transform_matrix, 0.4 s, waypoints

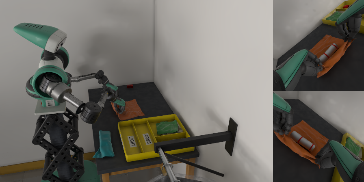R 422 -19 65, -10 14 -98, 97 21 -7, 0, tips 12 39 125, 18 49 125, 3 50 125, -13 47 122, -28 49 109. L 408 146 72, -5 -14 -99, -98 21 2, 0, tips 15 -42 125, 21 -54 126, 3 -49 126, -13 -47 121, -28 -49 109. Base. Camera 246 -1619 1069, 17 87 -47, 98 -20 -3
right matrix: -0.201 0.974 -0.105 0.422 0.967 0.214 0.140 -0.019 0.159 -0.073 -0.985 0.065; gripper: 0.000; thumb: 0.012 0.039 0.125; index: 0.018 0.049 0.125; middle: 0.003 0.050 0.125; ring: -0.013 0.047 0.122; little: -0.028 0.049 0.109
left matrix: -0.208 -0.977 -0.051 0.408 -0.967 0.213 -0.143 0.146 0.150 0.020 -0.988 0.072; gripper: 0.000; thumb: 0.015 -0.042 0.125; index: 0.021 -0.054 0.126; middle: 0.003 -0.049 0.126; ring: -0.013 -0.047 0.121; little: -0.028 -0.049 0.109
base: 0.000 0.000 0.000

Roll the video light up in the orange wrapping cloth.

right matrix: -0.189 0.967 -0.172 0.450 0.966 0.214 0.145 -0.016 0.177 -0.139 -0.974 0.068; thumb: 0.017 0.061 0.116; index: 0.020 0.037 0.120; middle: 0.004 0.046 0.123; little: -0.027 0.050 0.109
left matrix: -0.177 -0.972 -0.154 0.433 -0.973 0.196 -0.120 0.149 0.147 0.129 -0.981 0.076; thumb: 0.017 -0.064 0.116; index: 0.020 -0.043 0.121; middle: 0.004 -0.042 0.123; ring: -0.013 -0.046 0.121
